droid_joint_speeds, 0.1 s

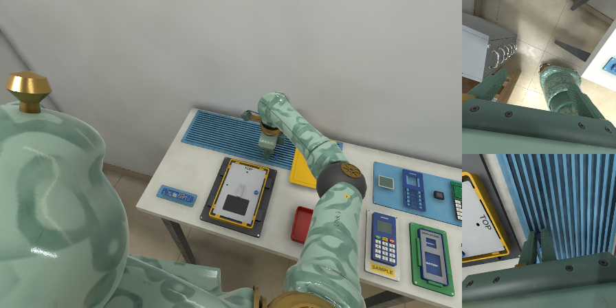R joints 78 23 -79 58 104 -100 -15, 602 -201 23, -1 0 -100, 98 -18 -1, 9. L joints 98 73 -97 125 118 -102 84, 388 323 132, 0 0 -100, 0 -100 0, 110. Torso joints 313. Base. Camera 64 -167 751, 58 9 -81, 14 -99 -1

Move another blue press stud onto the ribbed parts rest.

[0.00, 0.00, 0.00, 0.00, 0.00, 0.00, 0.00, 0.80, 0.00, 0.00, 0.00, 0.00, 0.00, 0.00, 0.00, 0.00, 0.000, 0.000, 0.000, 0.00]
